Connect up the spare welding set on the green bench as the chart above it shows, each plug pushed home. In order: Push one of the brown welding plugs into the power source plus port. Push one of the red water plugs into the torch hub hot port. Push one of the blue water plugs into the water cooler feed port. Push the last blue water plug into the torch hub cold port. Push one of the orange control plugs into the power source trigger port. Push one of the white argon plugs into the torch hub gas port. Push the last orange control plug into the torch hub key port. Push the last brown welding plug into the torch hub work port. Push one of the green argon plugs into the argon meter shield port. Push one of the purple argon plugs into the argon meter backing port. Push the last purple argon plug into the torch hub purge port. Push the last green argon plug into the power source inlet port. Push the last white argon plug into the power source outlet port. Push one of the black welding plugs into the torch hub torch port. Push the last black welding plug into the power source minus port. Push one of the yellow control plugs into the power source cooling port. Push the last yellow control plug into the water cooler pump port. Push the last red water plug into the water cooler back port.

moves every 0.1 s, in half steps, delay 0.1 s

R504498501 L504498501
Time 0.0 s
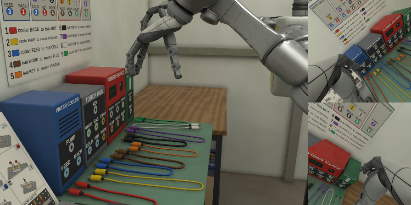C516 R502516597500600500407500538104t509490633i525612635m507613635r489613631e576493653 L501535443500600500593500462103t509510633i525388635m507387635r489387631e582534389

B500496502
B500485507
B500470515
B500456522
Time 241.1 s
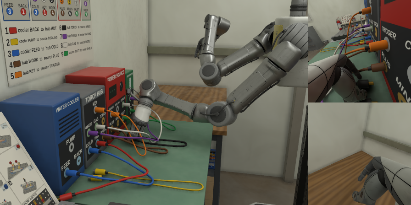C516 R566555711459591488479503598018t515527634i516575636m507547580r489543571e574572639 L475624548464593498493499600019t514475634i517426635m507453580r489457571e569594539

L501506494502504512500
L503508493501508524500
L505508493500512530500i499498500
L505508493501512532500i499497500
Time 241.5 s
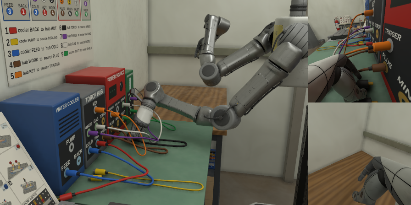C516 R566555711459591488479503598018t515527634i516575636m507547580r489543571e574572639 L475624547451587500497499600016t515472634i516427635m507453580r489457571e575599535

L503506493501508522500
L501506496
L499506496502502502500
Li500495501
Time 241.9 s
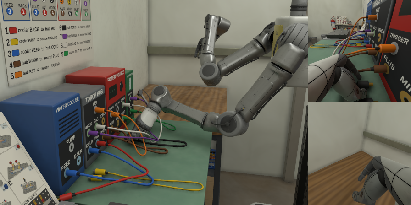C516 R566555710459591488479503598018t515527634i516575636m507547580r489543571e574572639 L475624547442582501501499600015t515472634i516428635m507453580r489457571e579602532

Lt500498500i500498501
Li500499500
L499504492t501493499i501505499m500500498r500500498
Lt500499500i500499500m499500500r500500501
Lt500496499i500502500m499500499r500500499
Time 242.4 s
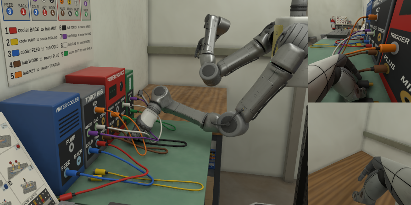C516 R566555710459591488479503598018t515527634i516575636m507547580r489543571e574572639 L475624546442582502501499600009t515468634i517432634m507453579r489457570e579602532

Lt500496499i500502500m500500497r500499497
Lr500500497
Li500502500m500500496r500500497
Lt500497500i500501500m500500497r500500497
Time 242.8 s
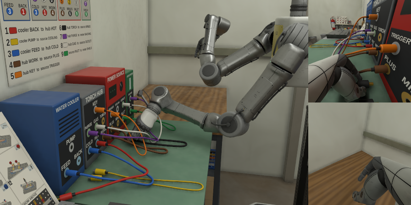C516 R566555710459591488479503598018t515527634i516575636m507547580r489543571e574572639 L475624546442582502501499600008t516468634i517433635m507453577r489456568e579602532

Lt500496500i500502500r500499498
Lt501486497i502511497
Lt503475492i504521492m500499498r500499499
Lt503469488i505528488m500500497r500499497
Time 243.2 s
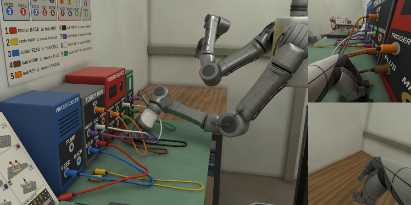C516 R566555710459591488479503598018t515527634i516575636m507547580r489543571e574572639 L475624546442582502501499600006t516466634i517434635m507453574r489456566e579602532

L498502498t503469488m500500497
Lt503470487m500500497r500499497
Lt503469487i504528487m500499497
Lt503469487r500499498
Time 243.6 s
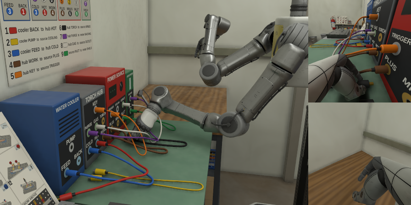C516 R566555710459591488479503598018t515527634i516575636m507547580r489543571e574572639 L475624546442582502501498600005t516465634i518435635m507452569r489454562e579602532

Lt503470487m500499498
Lt503469487i504529487
L500494502t503469487
L503484504t503469487
L504470512t504469487
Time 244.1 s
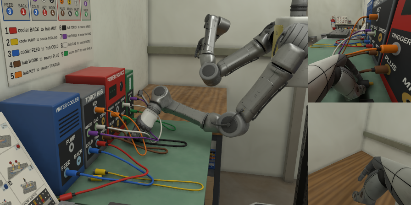C516 R566555710459591488479503598018t515527634i516575636m507547580r489543571e574572639 L475623546443582502501498600005t516464634i517434635m507451568r489454561e580602532

L505458518t503469487
L502466516t504469487
Lt503469487
Lt503469487
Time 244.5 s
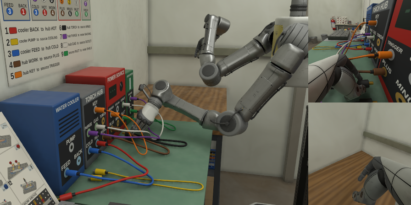C516 R566555710459591488479503598018t515527634i516575636m507547580r489543571e574572639 L476618549443582502501498600005t516464634i517434635m507451568r489454561e579602534

Lt503469487
L500492500t503469487
L503466506t503469487
L504434512t503469487e477484507
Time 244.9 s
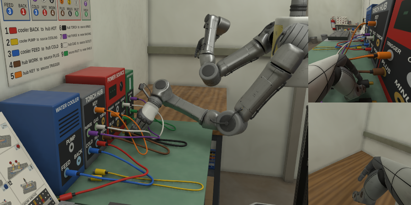C516 R566555710459591488479503598018t515527634i516575636m507547580r489543571e574571639 L476616550442582502501498600005t516464634i517434635m507451568r489454561e578601535

L504414512t503469487e469478509
L505408507500502500500t504469487e467476509
L500404498500506500500t504469487e464474505
L493406483500508500500t504469487e461472496
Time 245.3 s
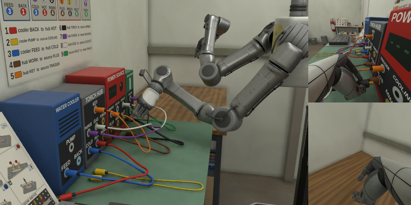C516 R566555710459591488479503598018t515527634i516575636m507547580r489543571e574572639 L476595551442582504504498600005t516464634i518434635m507451568r489454561e572597536

L488420457500508500500t504469487e464478475
L482442432500508500500t504469487
L477470412500510500500t502479491i503519491
L476492406500510500500t501479491
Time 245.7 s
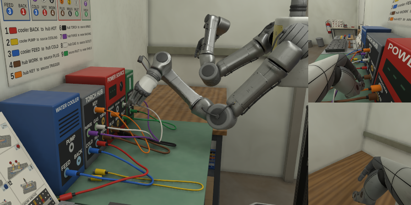C516 R566555710459591488479503598018t515527634i516575636m507547580r489543571e574572639 L472585539443582508510498599000t518454631i519444632m507452568r489454561e567594528

L479518408t499506503i498492503m500501513r500503511
L480538420498504500500t499503503i498496503e514510441
L474548445t500501502e508504458
L478532475t500497501i500502501e500500484
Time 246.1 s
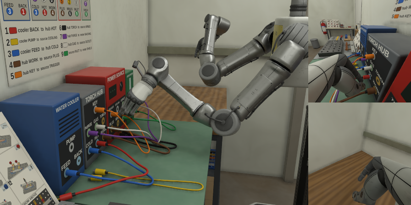C516 R566555710459591488479503598018t515527634i516575636m507547580r489543571e574571639 L467592523444582509514498599000t517457634i517439636m507453580r489457571e569596516

L489512495i501505500e496498499
Lt501492497i502509497m500500499r500500499
Lt502480492i504522491m500500496r500500497
Lt503476490i504524489
